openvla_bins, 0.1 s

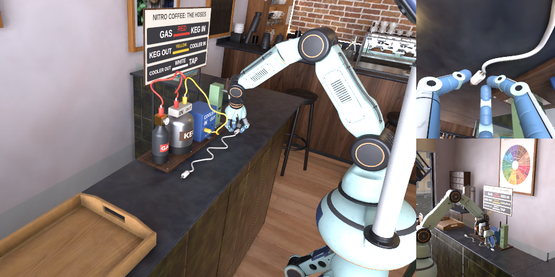R 122 -50 1384, 2 63 77, -90 -32 28, 20, tips 0 -34 147, 9 5 147, -8 5 147. Base. Camera 1538, 9 -88 -46

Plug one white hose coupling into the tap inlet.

128 130 129 128 128 128 35 128 128 128 128 128 128 128 128 128 128 128 128
